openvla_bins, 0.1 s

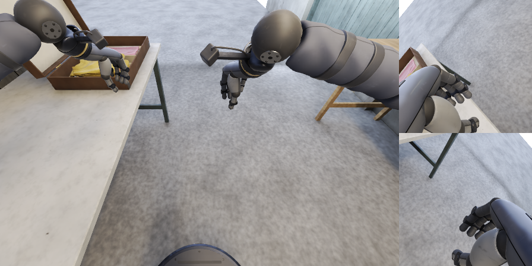R 84 -95 474, 0 66 75, -19 -73 65, 30, tips 15 24 124, 21 70 125, 4 69 125, -12 70 122, -28 72 109. L -252 -155 526, 0 66 75, -33 71 -62, 31, tips 15 -24 125, 21 -69 126, 4 -69 125, -13 -70 121, -28 -71 109. Base. Head 0 49. Camera 486, 0 -66 -75

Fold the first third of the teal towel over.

128 128 128 128 128 128 80 128 128 128 128 128 128 128 128 128 128 128 128 128 128 128 128 128 128 128 128 128 81 128 128 128 128 128 128 128 128 128 128 128 128 128 128 128 117 128 128 128 128
